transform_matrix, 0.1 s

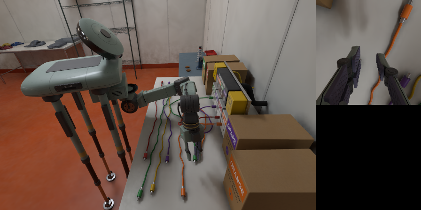R 485 -483 93, 3 -22 -98, -100 -10 0, 28. Base. Camera 302 -917 682, 9 82 -56, 98 -16 -8
matrix: 0.096 -0.995 0.026 0.485 -0.972 -0.099 -0.215 -0.483 0.217 -0.004 -0.976 0.093; gripper: 0.028
base: 0.000 0.000 0.000

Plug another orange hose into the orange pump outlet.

matrix: -0.068 -0.998 -0.010 0.455 -0.974 0.069 -0.216 -0.522 0.216 -0.005 -0.976 0.090
